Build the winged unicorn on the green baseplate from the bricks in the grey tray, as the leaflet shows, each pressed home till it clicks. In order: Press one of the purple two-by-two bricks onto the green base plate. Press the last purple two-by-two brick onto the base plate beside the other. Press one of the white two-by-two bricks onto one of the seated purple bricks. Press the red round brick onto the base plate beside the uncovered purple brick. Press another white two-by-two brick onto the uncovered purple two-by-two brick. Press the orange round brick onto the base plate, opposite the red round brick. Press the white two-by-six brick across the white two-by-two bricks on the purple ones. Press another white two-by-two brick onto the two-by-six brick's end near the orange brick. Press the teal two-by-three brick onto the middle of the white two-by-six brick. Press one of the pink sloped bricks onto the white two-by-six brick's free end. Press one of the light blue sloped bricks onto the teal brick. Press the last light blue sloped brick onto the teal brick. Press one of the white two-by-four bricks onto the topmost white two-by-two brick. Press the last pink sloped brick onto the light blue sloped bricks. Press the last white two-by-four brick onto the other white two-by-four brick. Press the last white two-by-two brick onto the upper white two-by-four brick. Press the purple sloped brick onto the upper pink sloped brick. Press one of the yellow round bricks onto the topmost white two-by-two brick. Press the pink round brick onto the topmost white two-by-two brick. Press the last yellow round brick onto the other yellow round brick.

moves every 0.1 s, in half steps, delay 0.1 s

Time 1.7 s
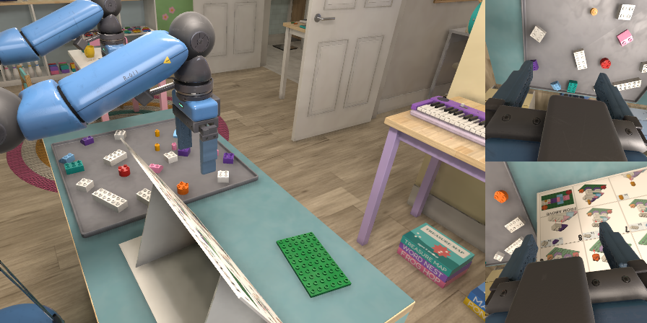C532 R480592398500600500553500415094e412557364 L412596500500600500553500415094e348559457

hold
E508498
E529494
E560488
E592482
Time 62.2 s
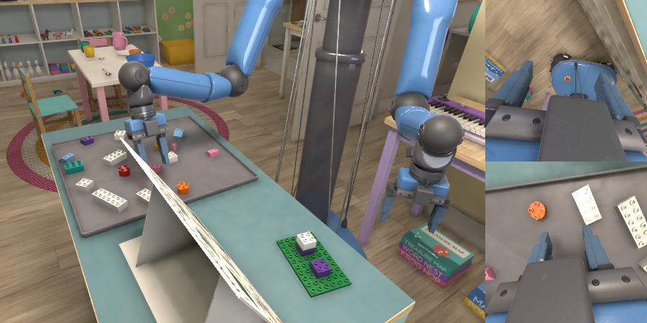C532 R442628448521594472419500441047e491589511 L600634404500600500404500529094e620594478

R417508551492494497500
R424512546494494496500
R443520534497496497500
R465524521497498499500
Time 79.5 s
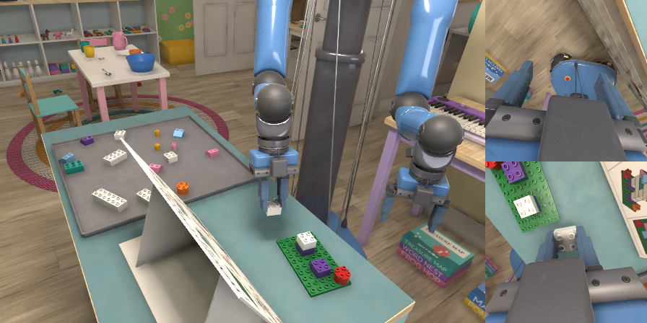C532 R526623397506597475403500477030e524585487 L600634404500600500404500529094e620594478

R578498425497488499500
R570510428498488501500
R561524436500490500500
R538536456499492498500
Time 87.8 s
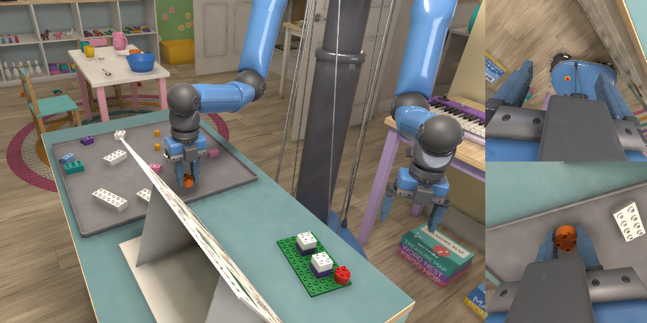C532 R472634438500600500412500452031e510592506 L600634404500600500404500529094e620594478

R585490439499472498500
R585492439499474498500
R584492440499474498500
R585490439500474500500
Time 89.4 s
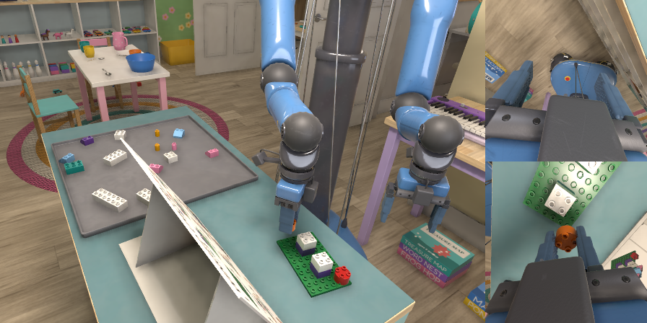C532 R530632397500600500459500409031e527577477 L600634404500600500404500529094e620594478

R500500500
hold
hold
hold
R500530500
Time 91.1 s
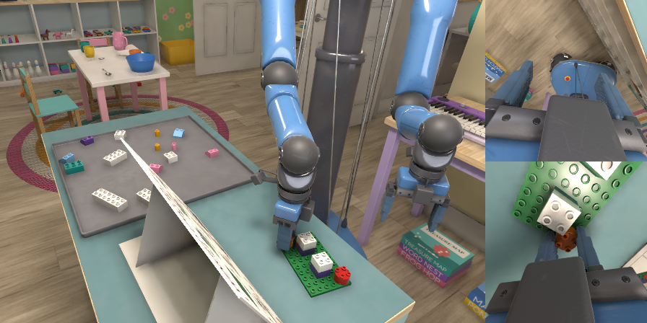C532 R530645396500600500459500409031e527576476 L600634404500600500404500529094e620594479

R499506503
R499500503500500500510
R500498500500500500509
R500498500
hold
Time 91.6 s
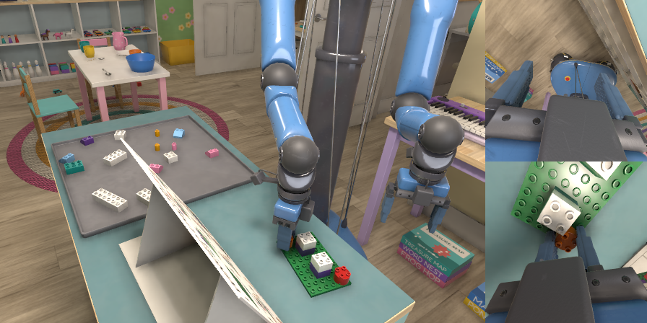C532 R530645396500600500459500409039e527577476 L600635403500600500404500529094e620594478

R501496502
R500476500
R495456504
R475452528500502500500
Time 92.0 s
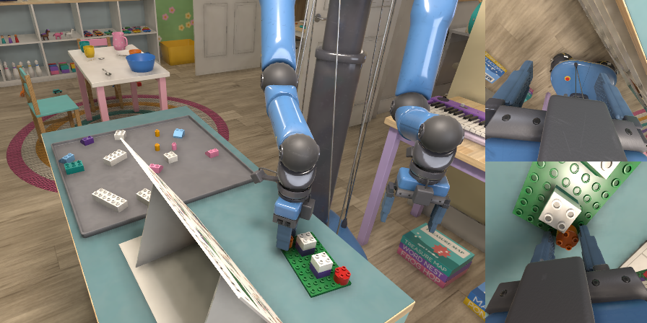C532 R530641396500600499459499409040e526578477 L600634404500600500404500529094e620594478

R451458555502504499508
R434470570
R424478572500502500500
R416484571500502500500
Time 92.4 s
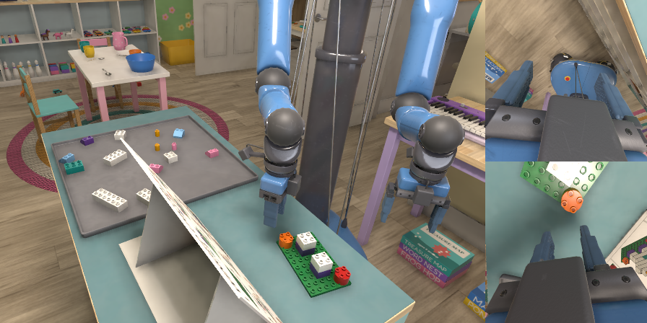C532 R518633408500600500457500410048e521586489 L600634404500600500404500529094e620594478

R414486565502502499500
R412486560503504501500
R408484555501504502500
R404484550498504501500
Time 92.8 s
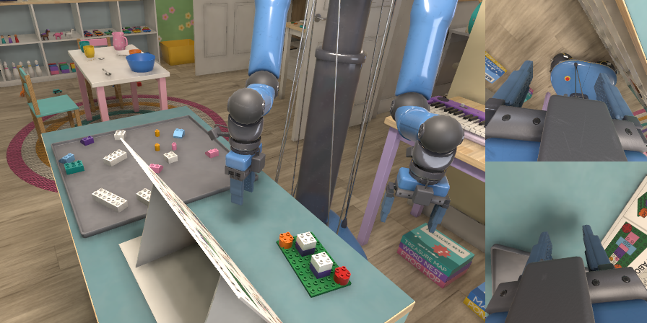C532 R499629422500600500455500411048e515590499 L600634404500600500404500529094e620594478

R401486544496504502500
R400484534495502504500
R397484527495502504500
R395484519497504503500
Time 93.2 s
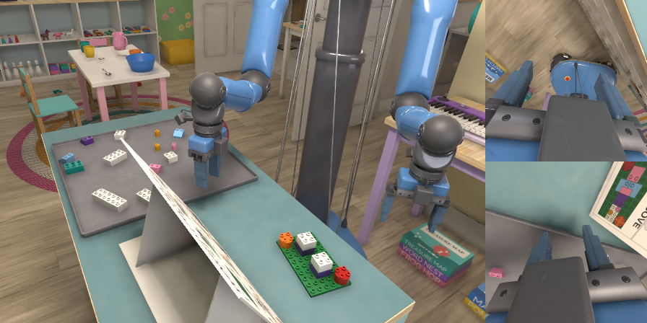C532 R477626431499600496453496412048e509591503 L600634404500600500404500529094e620594478

R394484515501504502500
R394484511506502500500
R396484504509502496500
R397484497506504498500
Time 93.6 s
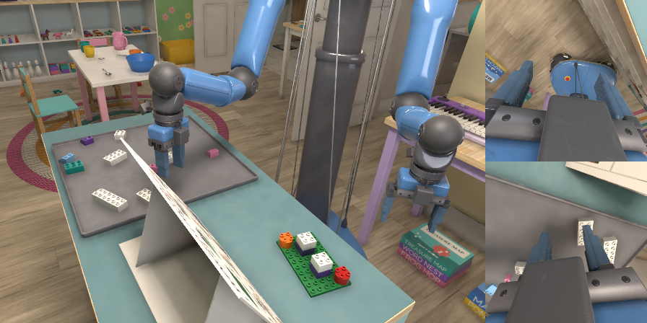C532 R454622434499600498451498413048e496585496 L600634404500600500404500529094e620594478

R395488491
R394498485500502500500
R401512480500504500500
R421538480499504503500
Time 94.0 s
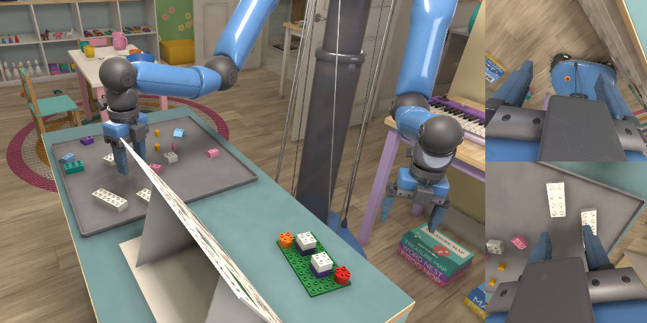C532 R433621432501600500450501414048e485576491 L600634404500600500404500529094e620594478

R444560484499502503500
R470560491
R491546495
R502528499
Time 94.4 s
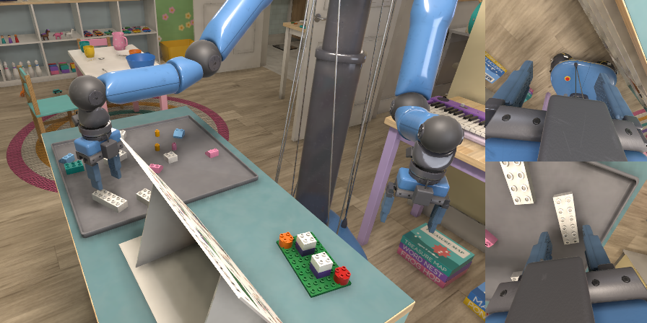C532 R419633429501600500448501415048e475566485 L600634404500600500404500529094e620594478

hold
hold
hold
hold
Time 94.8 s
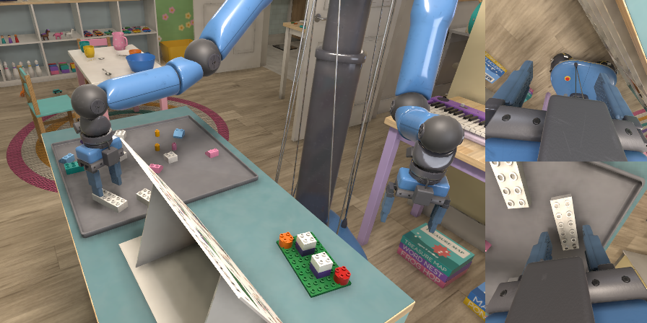C532 R420635429500600500448500415048e475566485 L600634404500600500404500529094e620594478

R500522500
R500544500
R499546498
R497536499
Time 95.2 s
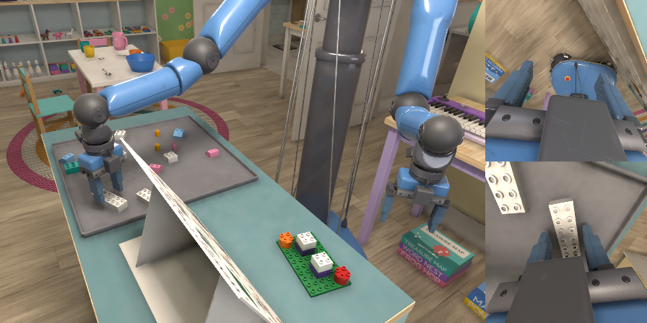C532 R420642429500600500448500415048e474563484 L600634404500600500404500529094e620594478

R500520500
hold
hold
R501498502500500500460
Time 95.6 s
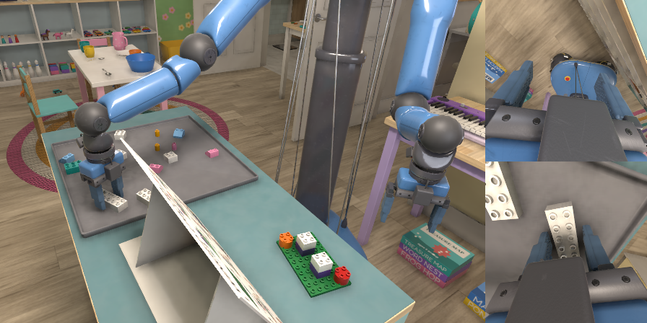C532 R419645429500600500448500415048e473562483 L600634404500600500404500529094e620594478

R500500500500500500460
R500500500500500500460
hold
R501500502500500500460
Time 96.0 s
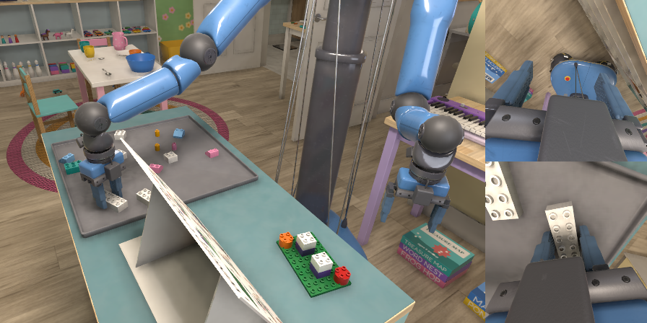C532 R419645429500600500448500415031e473562483 L600634404500600500404500529094e620594478

hold
hold
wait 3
R499476498
R503454501500502500500
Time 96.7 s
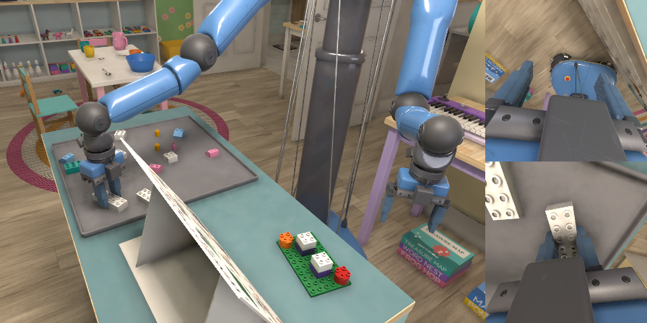C532 R420645429500600500448500415030e474563484 L600634404500600500404500529094e620594478

R525454509500504500500
R552464518500506500500
R572472523500508500500
R590480526502512499500
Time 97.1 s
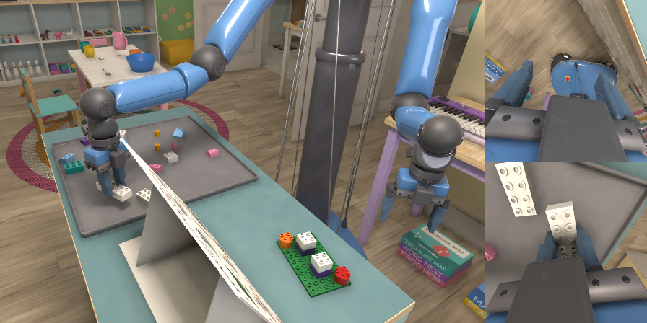C532 R427635431499600499445499417030e484576491 L600634404500600500404500529094e620594478

R603490525501514497500
R608494521501512497500
R610494516502512499500
R610496511500514500500
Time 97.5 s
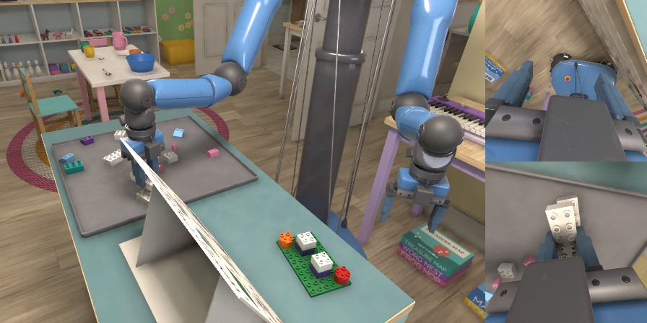C532 R446633436500600500438500422030e495585498 L600634404500600500404500529094e620594478

R612496504499516498500
R611494498501516497500
R609494488502514499500
R608496480500514500500
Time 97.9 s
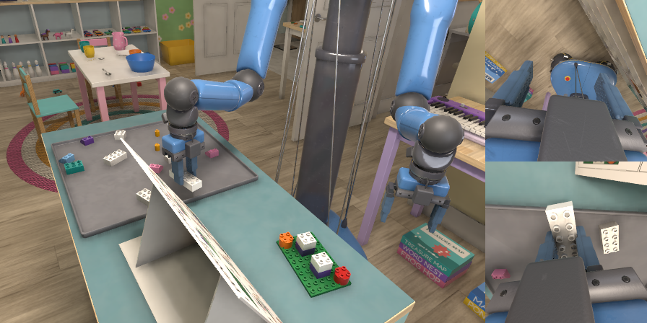C532 R473631436500600500428500430030e510592506 L600634404500600500404500529094e620594478

R606494474499516498500
R603494467499516498500
R599494457499514498500
R597494447499514498500
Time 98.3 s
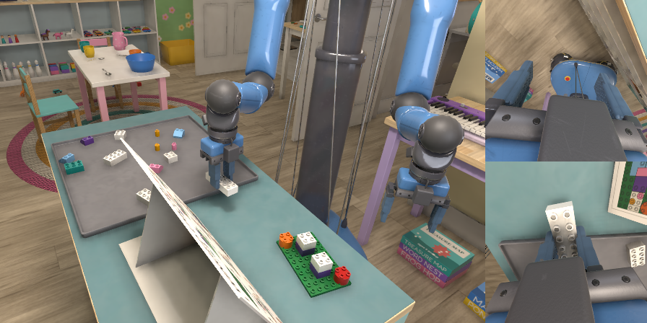C532 R497630430499600500421499439030e517592504 L600634404500600500404500529094e620594478

R593494443499516498500
R588494436500516500500
R584494431500514500500
R580492426499512498500
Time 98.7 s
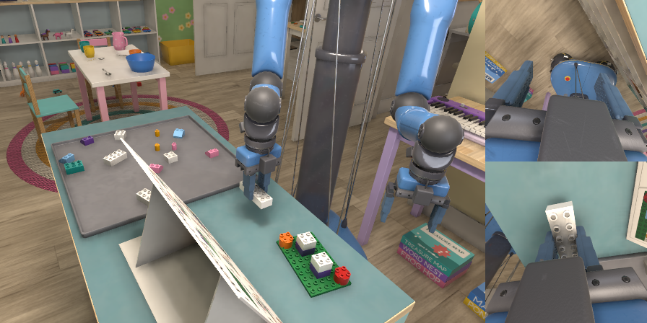C532 R517629416499600500414499449030e523588492 L600634404500600500404500529094e620594478

R574492422499512498500
R570494417499514498500
R565498415499514498500
R557502416498512501500
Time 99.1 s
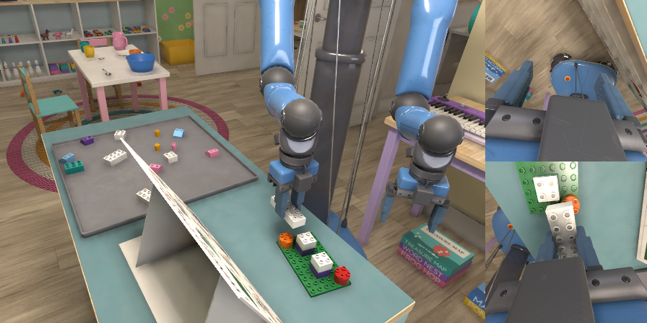C532 R534628399500600501409500458030e529576475 L600634404500600500404500529094e620594478

R546508427498510501500
R533516448497506499500
R518516469497504499500
R504508488
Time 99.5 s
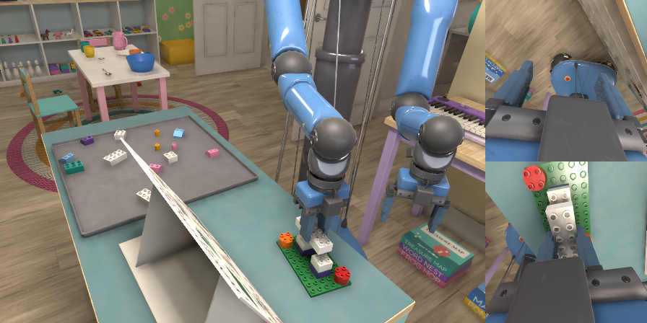C532 R543631385500600500407500464030e533563463 L600635403500600500404500529094e620594478

hold
hold
hold
hold
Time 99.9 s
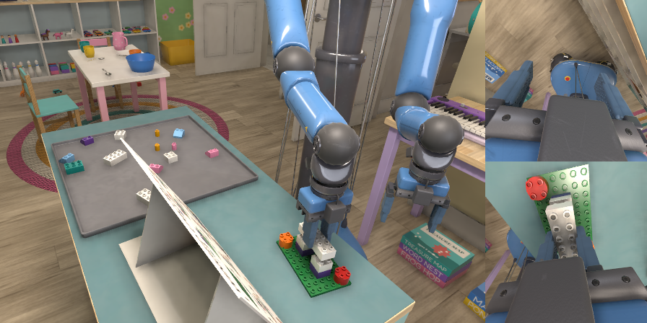C532 R543631384500600500407500465030e533563463 L600634404500600500404500529094e620594478

hold
hold
R501506502
R501512502
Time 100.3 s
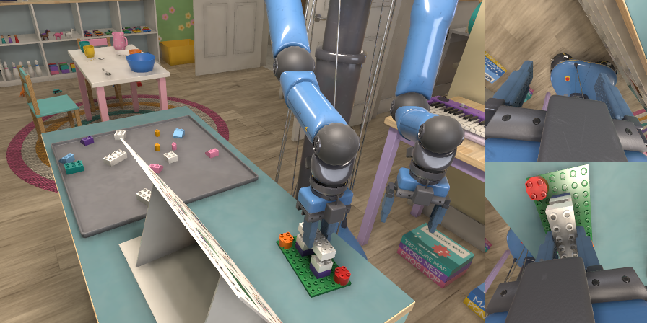C532 R543632384500600500407500464030e533563463 L600634404500600500404500529094e620594478

R500512500
R500508500
R500508500
R500512500
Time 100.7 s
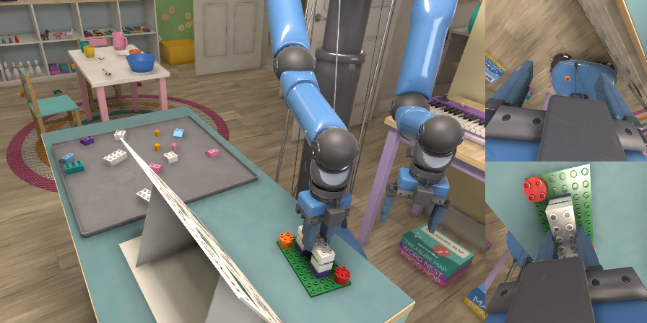C532 R543634384500600500407500464030e533562463 L600634404500600500404500529094e620594478

R500520500
R499530503
R499530503
R499528503
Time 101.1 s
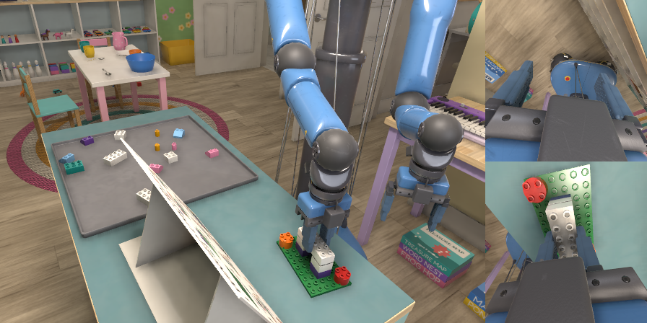C532 R543635384500600499407499465030e533561462 L600634404500600500404500529094e620594479

hold
hold
R499512503
R499502503502500499510
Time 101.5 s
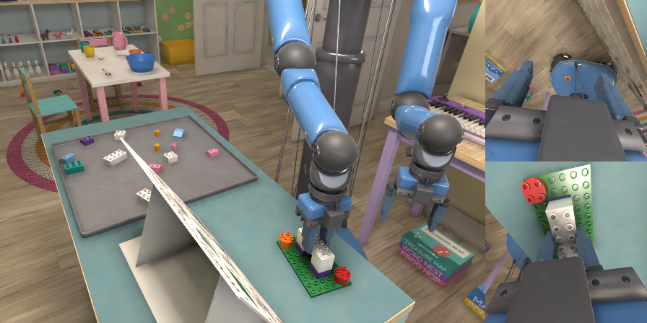C532 R543635384500600499407500464030e533561462 L600634404500600500404500529094e620594479

R499500503502500499509
hold
hold
R501494502
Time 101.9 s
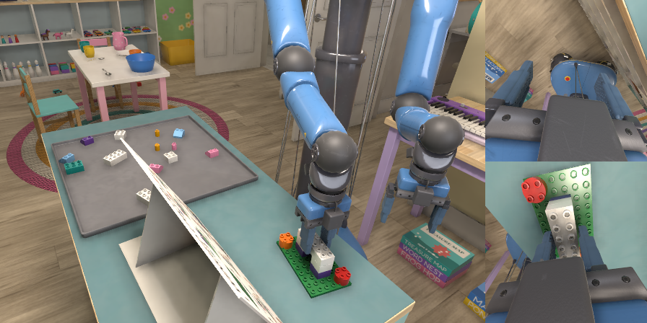C532 R543635384500600500407500464039e533562462 L600635403500600500404500529094e620594478

R500474500
R493456505
R470458527500502500500
R444470553500504500508
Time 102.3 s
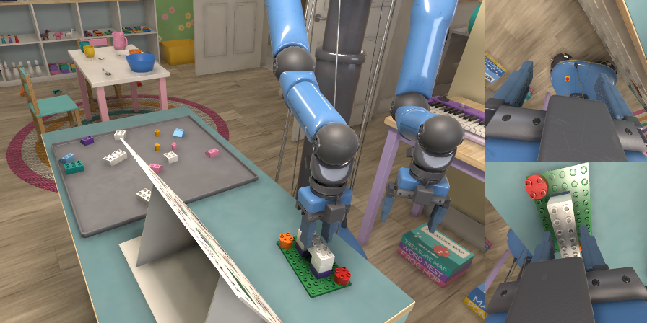C532 R542629385500600500406500465039e531567466 L600634403500600500404500529094e620594478

R427484571500504500500
R421496576500504500500
R419502576503504501500
R421504576503506501500
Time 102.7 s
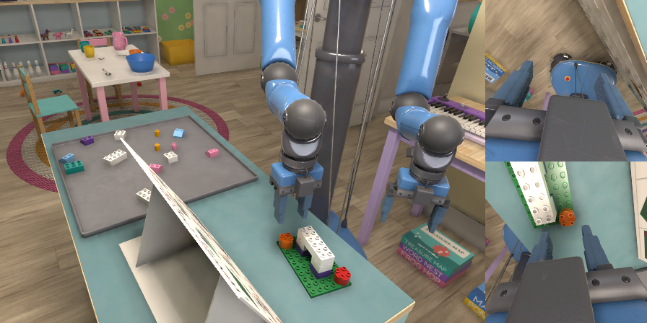C532 R526626400500600499405500468047e524581481 L600634404500600500404500529094e620594478

R421506576500506500500
R421504576500504500500
R421502575501504502500
R418504574496506502500
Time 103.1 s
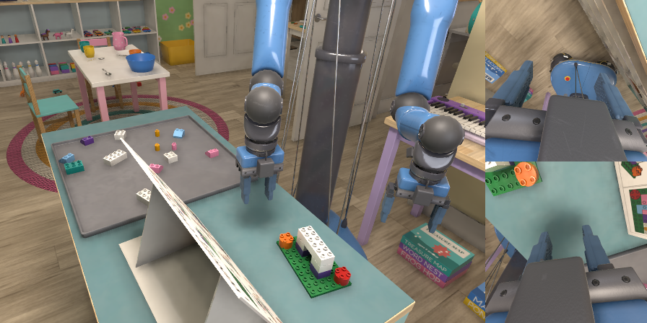C532 R508626417500600499404500471047e518589496 L600634404500600500404500529094e620594478

R420504574494506502500
R421504571495504504500
R419504572497504503500
R420502574499506503500
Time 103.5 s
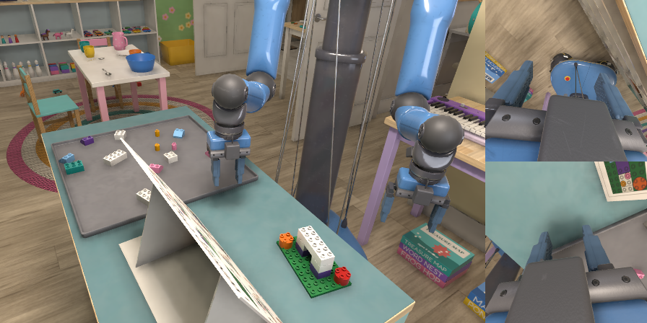C532 R490627433499600495403497475047e515594509 L600634404500600500404500529094e620594478

R422502575501506502500
R422504573503506501500
R420504574
R420502574501504502500
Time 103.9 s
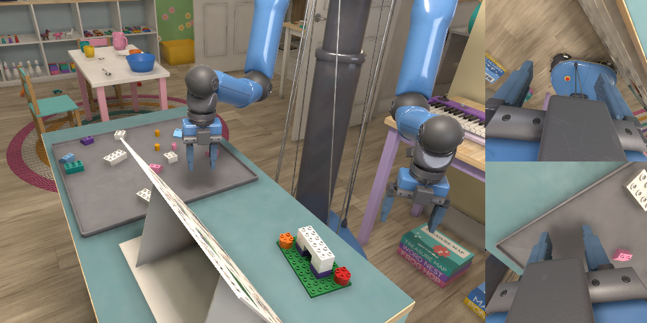C532 R473628449498600495402497479047e513596517 L600634404500600500404500529094e620594478

R421502575502506504500
R420502574503506503500
R420502574503506501500
R420504574501504502500
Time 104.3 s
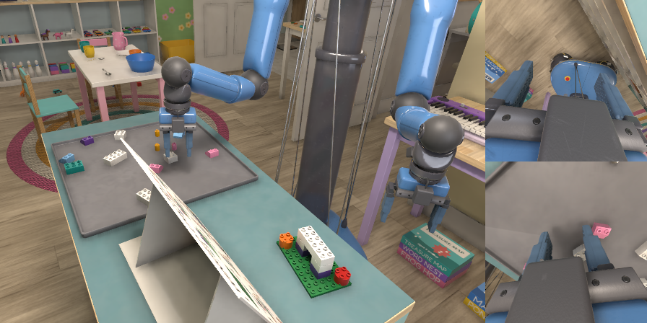C532 R455628466497600496402496483047e510596522 L600634404500600500404500529094e620594478

R420504574502504504500
R420502574503506501500
R420502574504506498500
R420502574504504498500
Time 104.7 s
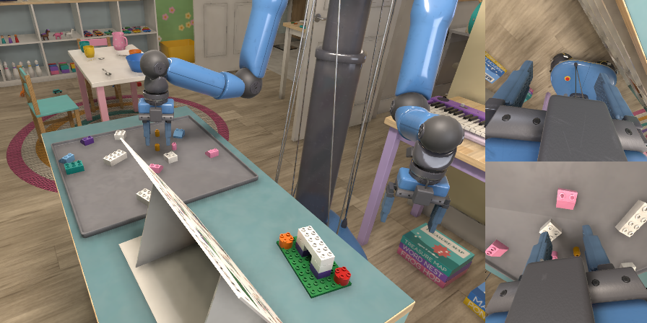C532 R437629483497600497401496487047e504595523 L600634404500600500404500529094e620594478

R420502574505504496500
R420502574504506494500
R420502574503506497500
R422504573503504501500
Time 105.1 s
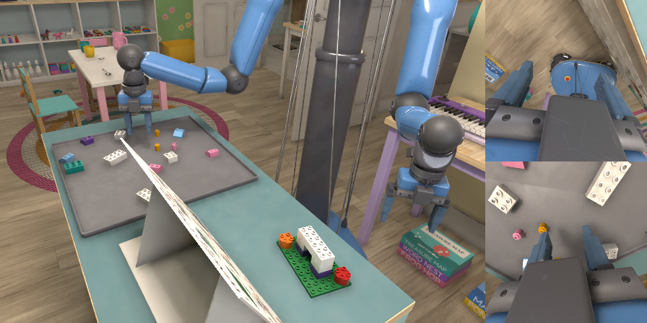C532 R422630497500600499401500490047e494592524 L600634404500600500404500529094e620594478

R425508570501504502500
R432512562501506502500
R448518547
R467522531500502500500
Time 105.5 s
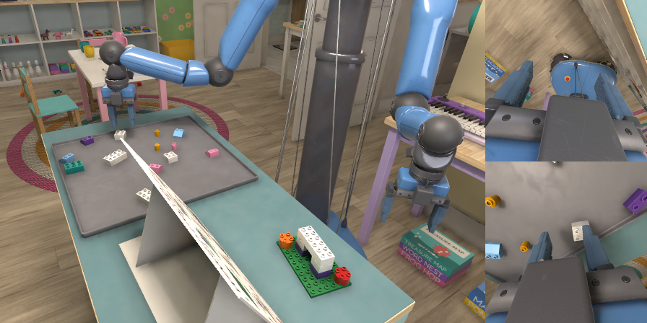C532 R404632514500600500400500494047e481587527 L600634404500600500404500529094e620594478

R484514513
hold
hold
R502500499
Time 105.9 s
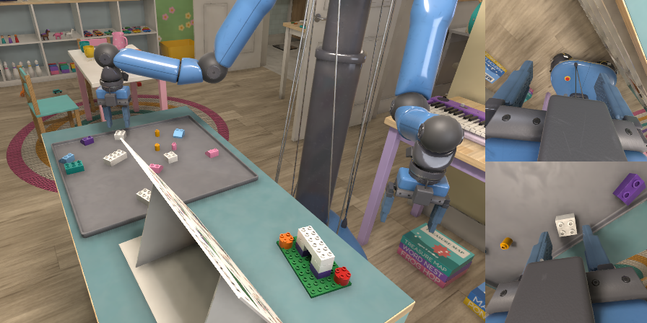C532 R401635517501600500400501495047e479586528 L600634404500600500404500529094e620594478

hold
hold
hold
R500520500
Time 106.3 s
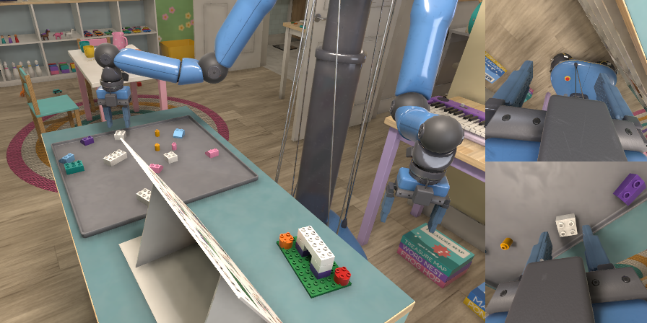C532 R401635517500600500400500495047e479586528 L600634404500600500404500529094e620594478

R500542500
R498546501
R497538499
R498520501
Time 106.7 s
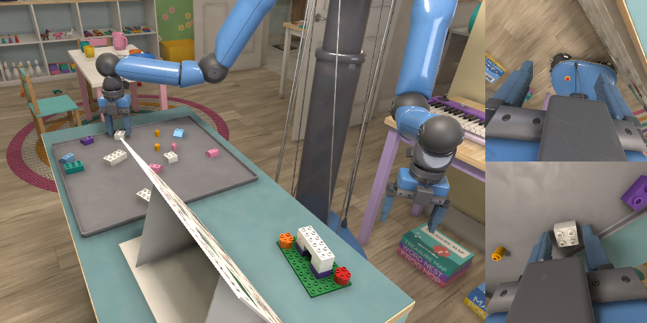C532 R401644517501600500400501495047e479586528 L600634404500600500404500529094e620594478

R500506500
hold
R502498499501500502460
R500498500501500502460
